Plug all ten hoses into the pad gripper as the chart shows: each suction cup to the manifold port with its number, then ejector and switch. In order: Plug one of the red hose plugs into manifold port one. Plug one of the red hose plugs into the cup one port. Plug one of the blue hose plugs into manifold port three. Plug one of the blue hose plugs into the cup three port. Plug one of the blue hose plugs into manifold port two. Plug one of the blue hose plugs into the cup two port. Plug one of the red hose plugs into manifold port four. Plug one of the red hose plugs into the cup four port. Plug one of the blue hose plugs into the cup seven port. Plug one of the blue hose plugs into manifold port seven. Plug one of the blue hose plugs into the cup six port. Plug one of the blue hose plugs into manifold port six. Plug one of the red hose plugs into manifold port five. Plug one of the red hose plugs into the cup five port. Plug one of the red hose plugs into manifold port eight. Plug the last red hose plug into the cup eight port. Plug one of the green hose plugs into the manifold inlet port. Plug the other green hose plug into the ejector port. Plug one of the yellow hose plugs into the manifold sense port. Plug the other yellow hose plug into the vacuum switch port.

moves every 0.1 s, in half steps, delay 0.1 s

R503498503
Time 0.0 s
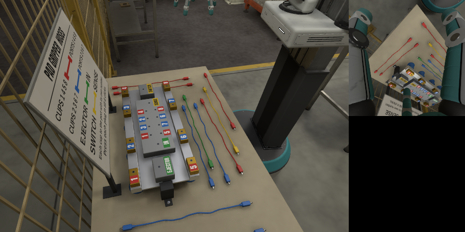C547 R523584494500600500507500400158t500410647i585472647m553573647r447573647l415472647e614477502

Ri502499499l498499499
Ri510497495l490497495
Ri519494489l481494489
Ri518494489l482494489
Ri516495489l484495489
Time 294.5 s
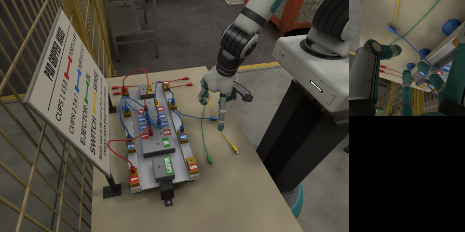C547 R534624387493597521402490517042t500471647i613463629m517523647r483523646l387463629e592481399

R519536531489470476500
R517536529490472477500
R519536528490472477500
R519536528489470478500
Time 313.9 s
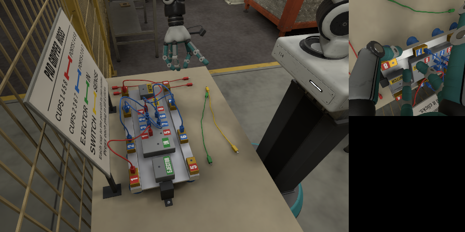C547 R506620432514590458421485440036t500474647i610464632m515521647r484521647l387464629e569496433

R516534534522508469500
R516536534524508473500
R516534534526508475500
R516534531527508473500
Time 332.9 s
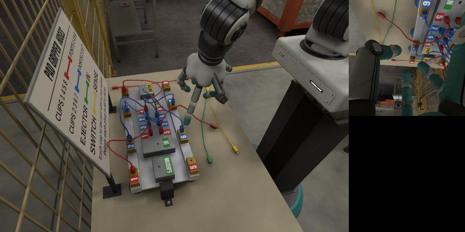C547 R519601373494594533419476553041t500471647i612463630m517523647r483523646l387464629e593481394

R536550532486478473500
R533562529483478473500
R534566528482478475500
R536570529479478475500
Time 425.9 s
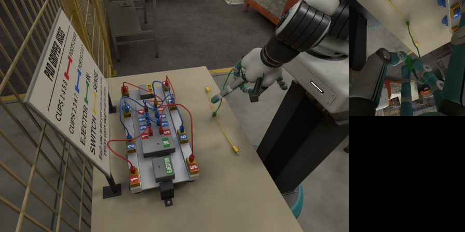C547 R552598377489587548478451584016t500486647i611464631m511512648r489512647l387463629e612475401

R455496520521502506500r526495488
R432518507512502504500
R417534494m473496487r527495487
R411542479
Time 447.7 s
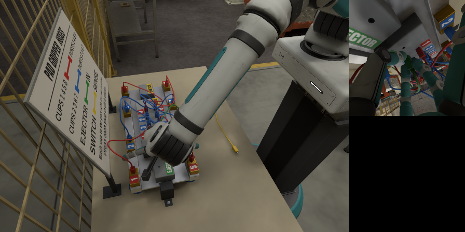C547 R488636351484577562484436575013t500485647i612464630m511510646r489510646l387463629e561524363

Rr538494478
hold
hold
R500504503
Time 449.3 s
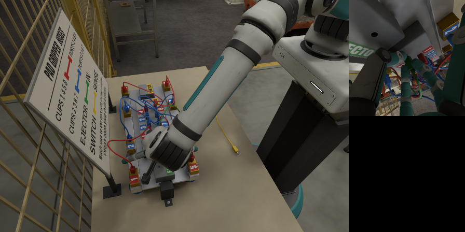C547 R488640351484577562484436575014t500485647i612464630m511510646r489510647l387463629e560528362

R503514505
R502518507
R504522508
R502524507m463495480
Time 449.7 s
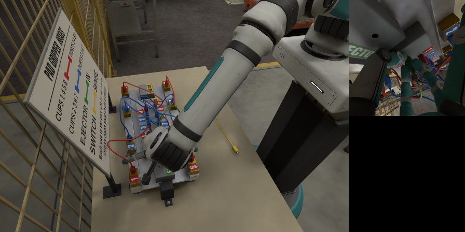C547 R488640351483577562484436575013t500487645i612464630m511511646r489510646l387463629e560528361

R502520507
R503518505t500494504
Rt500493504
R503510505t500492504m462495480
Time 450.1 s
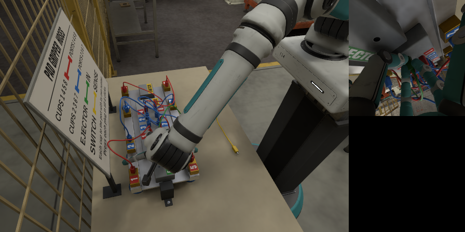C547 R488641350483576562484436575011t500490644i612464630m511511646r489511647l387463629e560529361

R501502506t500491505
R501502506t500490505
Rt500490505
Rt500489505
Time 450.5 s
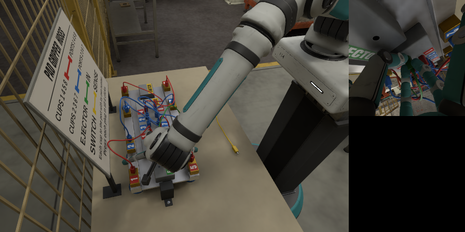C547 R488641351484577562484436575011t500489645i612464630m511510647r489510646l387463629e560528361

hold
Rt500494503i501500499m477498491r523498490
R502502504t500498501m491500497r509500497l501500501
R500502503i500500499m495500499r505500499l502500502
Ri500500499m495500499r504500499
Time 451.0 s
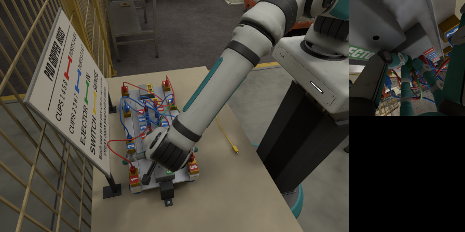C547 R488641351484577562484436575012t500489645i611464631m512511647r489511647l387464629e560528361

Rt500498501i502499498m496500499
Rt500496501m497501499r503502499
Rt500491501m499505499r501505499l499500499
Rt500488502i504499496m501507500r499507500
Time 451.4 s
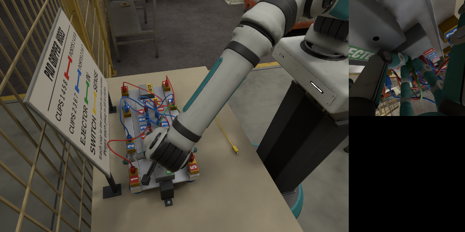C547 R488641350484577562484436575014t500489645i610464632m513511647r487511647l388464630e560528361

Rt500487503m501507500r499507500
Rt500486504i503499497m500507500r500507500l498499498
Rt500485505
Rt500484506m500504500
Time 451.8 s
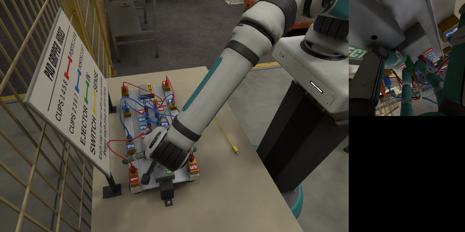C547 R487641351484577562484436575025t500485643i611464631m514519647r486519646l388464630e560528362

Rt500483506r500502500l499500499
Rt500482507m500500499
Rt500478507m501500500r499502500
R503502500t500477507r499501500
R503498500t500475507r499500500
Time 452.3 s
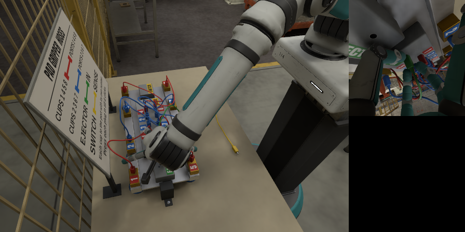C547 R487640351484577562484436575029t500483643i611464630m514521646r486521646l387463629e560528362

R502492501t500475507
R503484503t500477507
R505466497t500480506
R508448491t500492503
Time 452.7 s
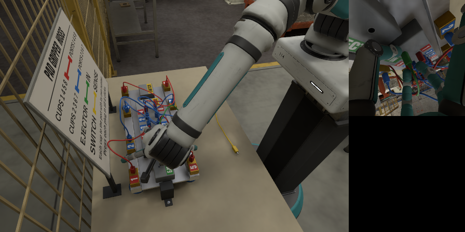C547 R487638351484577562484436575040t500467648i612464630m515521647r485521646l387463629e560526362

R508434484t500503500
R508432481t500514497
R508434478t500514496
R506438479t500511497
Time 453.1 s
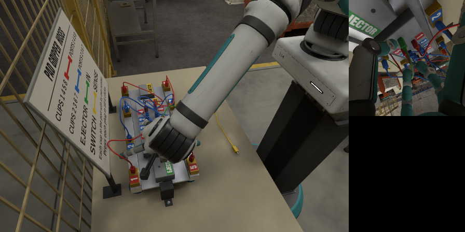C547 R488626347484577562484436575043t500463650i612464630m515521647r485521646l387463629e564520363

R504460488
hold
hold
hold
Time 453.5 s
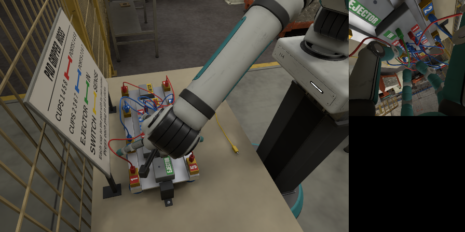C547 R489617344484577562484436575036t500474647i612464630m515521647r485521646l387463629e566517363

hold
R503488503497496497500t500499500m501501500r499501500
R503474503495490496500t500495500m503504500r497503500
R502454504491484495500t500494500m504505500r497504500
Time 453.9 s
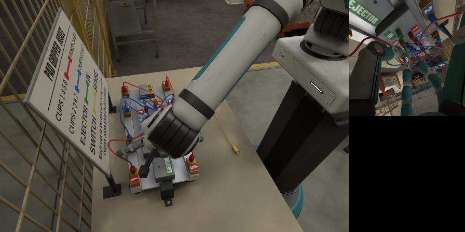C547 R489617344484578561482437575036t500474647i612464630m515521647r485521646l387463629e566516363

R503438505488478493500t500496500
R507428511485472490500m502502500
R513428519484468487500
R526438531484468487500
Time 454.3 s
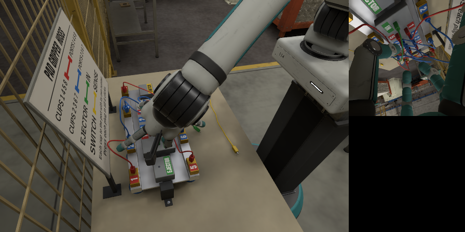C547 R489605344479583551467444576046t500469647i612464630m518525647r482525647l387463629e572505369

R536454545483468489500
R547472553482468488500
R552484560483468486500
R554496564484468487500
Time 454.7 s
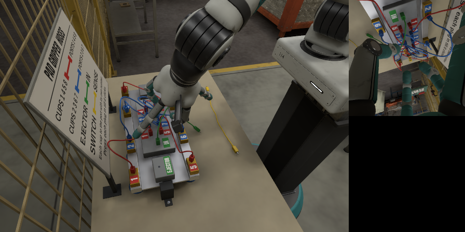C547 R496596352476591535445458572047t500469647i612464630m519525647r482525647l387463629e584489383

R552506563484470487500
R550520559484470487500
R544534554484468487500
R537548546484468487500
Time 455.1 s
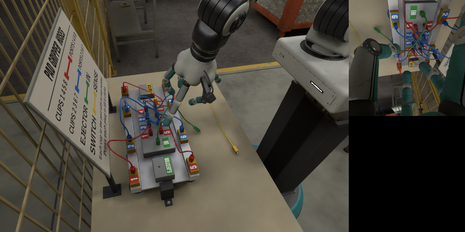C547 R508597364478596518426471560047t500469647i612464630m519525647r482525647l387463629e595480395

R531556541484470487500
R528560535483472489500
R525558533485472490500
R524556530488472490500
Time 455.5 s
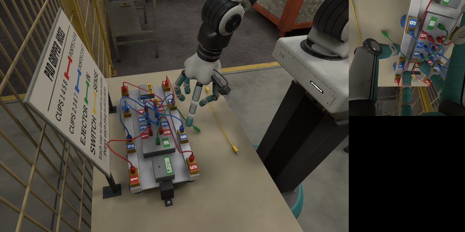C547 R515609371484599502412484545047t500469647i612464630m519525647r482525647l387463629e595479400

R523554529488474490500
R521552528486476491500
R520550526486476491500
R521550528489476491500
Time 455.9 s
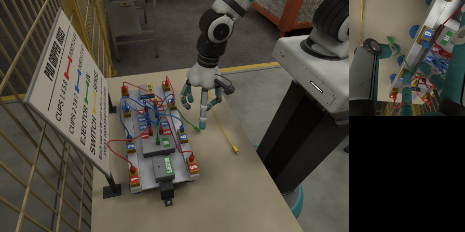C547 R520621377491599490404494528047t500469647i612464630m519525647r482525647l387463629e589482402

R521550528489476491500
R521554528486476491500
R523558529486474491500
R526562531488474490500
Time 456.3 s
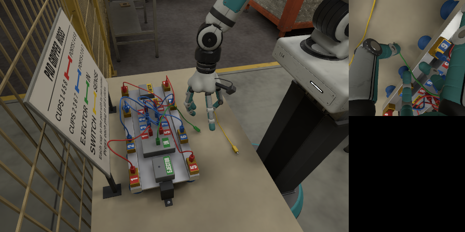C547 R524633382500598480401503511047t500469647i612464630m519525647r482525647l387463629e579486404

R526566531489476491500
R523568529491482495500
R520566524494488498500
R514550514497494497500
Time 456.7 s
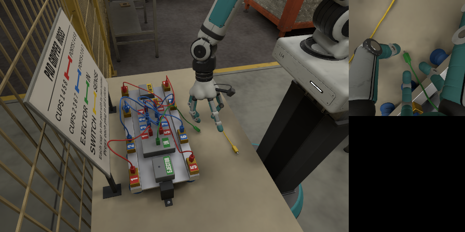C547 R529647387510596473401509494047t500469647i612464630m519525647r482525647l387463629e567495408

R508532506
R503516503
hold
hold
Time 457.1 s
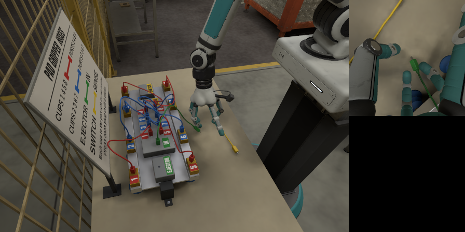C547 R531655389512595472401510491047t500469647i612464630m519525647r482525647l387463629e561501409

hold
hold
R496506499500502497500
R488514498498504493500
R487520497
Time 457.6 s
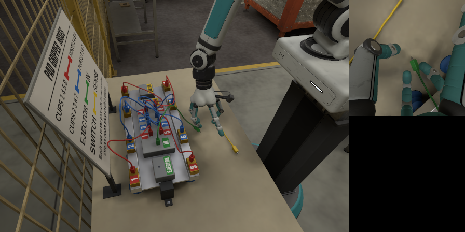C547 R531656389512595472401510492047t500469647i612464630m519525647r482525647l387463629e560501409

R490520497
R494514498
R496506499t500502500i501500499m499499500r501499500
R497502500t500506500m497496500r503496500
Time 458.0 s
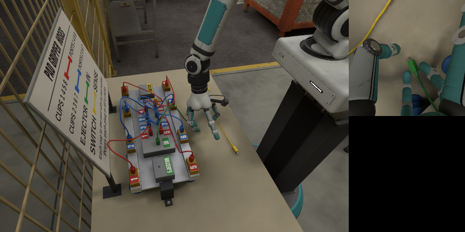C547 R528660388515595471401513493047t500469647i612464630m519525647r482525647l387463629e556506409

R496502502
R494500501t500506500m497496500r503496500
R494500501t500506500m497496500r503496500
R496500499t500506500m497496500r503496500
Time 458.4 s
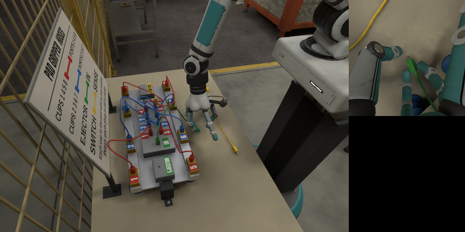C547 R527661388514595471401513493037t500475647i611464631m516522647r484522647l387463629e555506408

R497500500t500506500m497496500r503496500
R499498502t500506500m497495500r503496500
Rt500506500m496495500r500500499
Rt500506499m498499499r500501499
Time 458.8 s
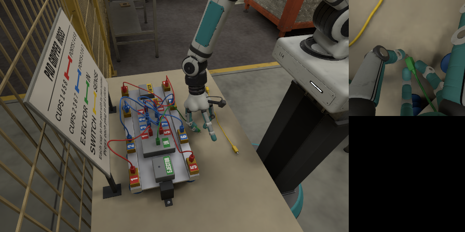C547 R526661388514595471401513493026t500482647i611464631m514518647r487517647l387463629e555507408

Rt500506500r500502500
Rt500505500
Rt500505500
Rt500506500
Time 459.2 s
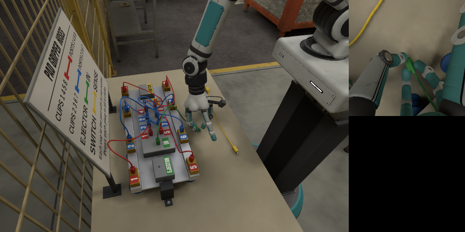C547 R526661388514595471401513493021t500489647i611464631m513517647r485518647l387463629e555507408

hold
Rt500503497i501499498m497497498r503497498l501500501
Rt500505494i499500501m495494496r506493496l505501504
Rt500509492i496501503m492491494r508490494l506502505
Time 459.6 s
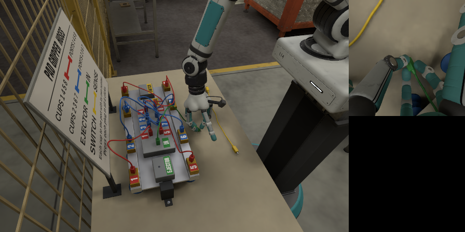C547 R526661388514595471401513493017t500495646i610464632m513517647r486518647l387463629e555507408

Ri497501503m493492495
Rt500491504i504499496m500503502r500504502l496499497
Rt500492505m499504501r502503501
Rt500497502i501500499m497500499r504500499l501500500
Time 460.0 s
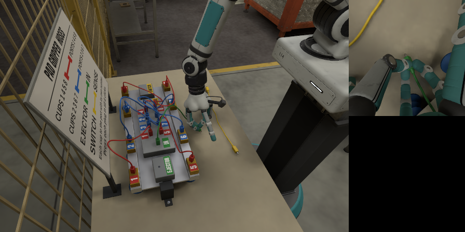C547 R526661388514595471401513493008t500500641i607465634m512512645r487513645l391465633e555507408

Rt500507496i494502505m494495496r507494496l505502504
Ri494502505l507502506
R502496501i494502505l505502504
R502492501t500501500i494502505r505498498l503501503
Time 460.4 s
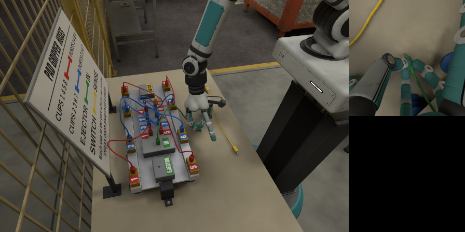C547 R526661388514595471401513493007t500499641i606466635m512512644r487512645l395466636e555507408

R502488501i494502504m494498498l503501502
R502478501t500499500i494502504
R502464501t500499500m495499498r505499498l502501501
R502454501t500498501i494502503m496500499r504500499l504501502
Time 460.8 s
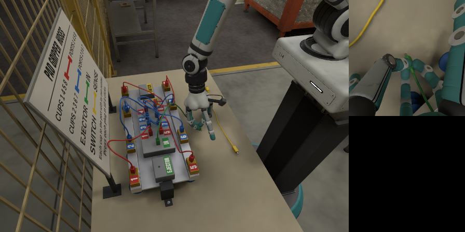C547 R526658388514595471401513493007t500499642i599468640m512511645r487512645l400467640e557505408

R502452501m496501499l504501503
R502468501t500500501i495502503m496500499l505501503
R502486501i495502503l503501502
Ri495501502l499500499
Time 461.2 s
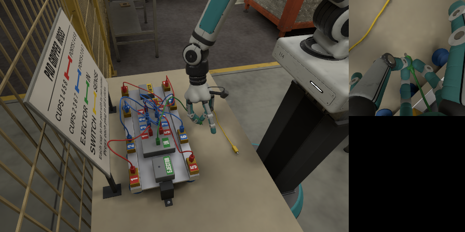C547 R526650388514595471401512493009t500498643i594470643m513512645r487512645l403468642e562499409

Rt500499500i497501501m496500499l499500499
R502502501t500497501m497501500r503501500
R502512501i503499498m497502500r502502500
R502524501i505498498m497501500
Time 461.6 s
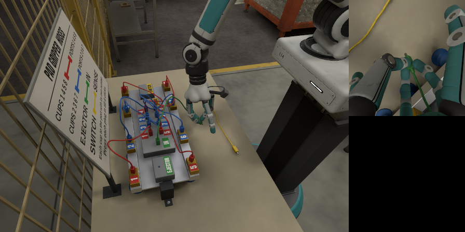C547 R526650388514595471401513493010t500497643i589471645m513512645r487513645l405469642e562499409

R502532501t500490503i522493485m495499501r505498501l484495488
R502534501t500488503i518494488m496500502r505499501
R500528503t500489502i515495489m496501501r505500501l486495489
R500520503i507498494l493498494
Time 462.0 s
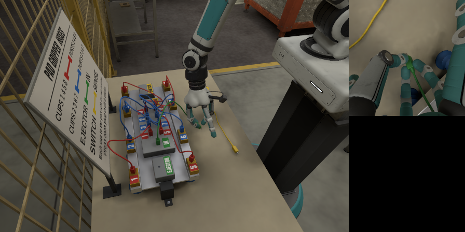C547 R526656387515595471401513493017t500488646i605466635m512513647r487514648l394466635e558504408

R503510503r506500498
Rt500499500m495501498
hold
Rm494500497r506499497
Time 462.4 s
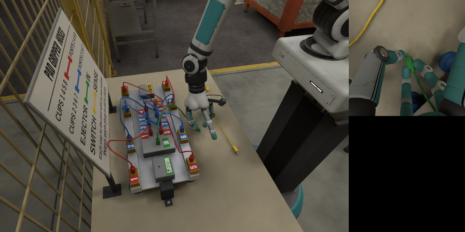C547 R526659388514595471401513493022t500483646i612464630m513515648r488515648l388464629e556506408

hold
Rm493500497r507499497
hold
Rm492500498
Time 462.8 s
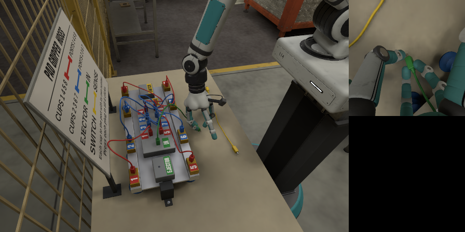C547 R526659388514595471401513493022t500482646i612464629m513515647r488515647l387464629e556506408

Rm492499498r508499498
hold
Rm491499498
hold
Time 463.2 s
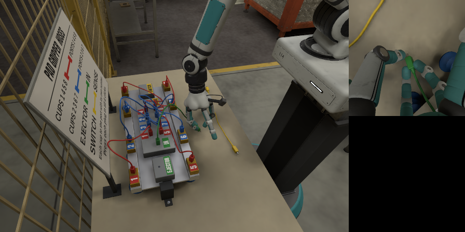C547 R526659388514595471401513493022t500482646i612464629m513516647r488515647l387464629e556506408

Rt500502500m495499498r505499498
Rt500505500m498499499r503499499
Rr502499499
Rt500505500m498500499
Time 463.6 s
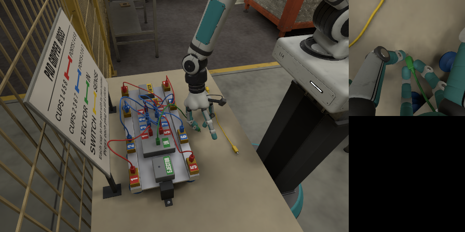C547 R526659388514595471401513493021t500484646i612464629m513515647r488515647l387464629e556506408

Rt500505500
Rt500505500
Rt500505500
Rt500505500
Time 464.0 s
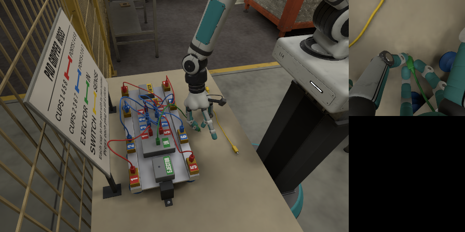C547 R526659388514595471401513493017t500490647i612464629m513516647r487515647l387464629e556506408

Rt500501499m497499499r503499499
Rt500504497i498500502m495496497r506495497l502501502
Rt500507494i496501504m492492495r508492495l506502505
Rt500510493i494502505m491491494r509490493
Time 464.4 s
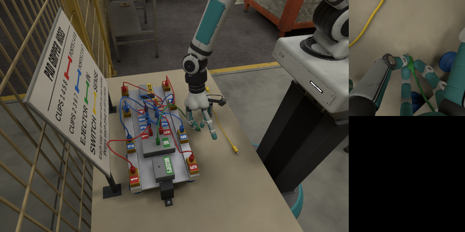C547 R526659388514595471401513493013t500495645i612464629m513515647r488514647l388464629e556506408

Rt500507495i494502505r509493494l506502505
Ri494502505l506502505
Rt500504498i494502505l506502505
Ri494502504m491495495l506502504
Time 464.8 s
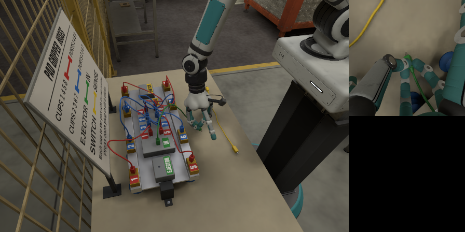C547 R526659388514595471401513493005t500500642i606466635m513511645r488510645l395466635e556506408

Ri494502504l507502504
Ri494502504l507502504
Rt500502498m493496497r507496497l503501502
Rt500501499i501500499m498499499r502499499l498499499
